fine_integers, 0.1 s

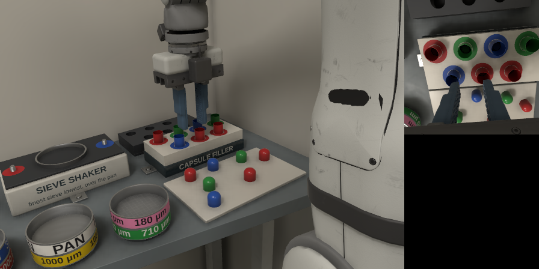R 447 -66 87, 0 0 -100, 3 -100 0, 29. Camera -38 210 305, 78 -47 -41, -54 -84 -5
44743,-6637,8692,31411,520,44,2929

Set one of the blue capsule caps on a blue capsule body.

41052,-7184,6677,31418,515,-11,2929
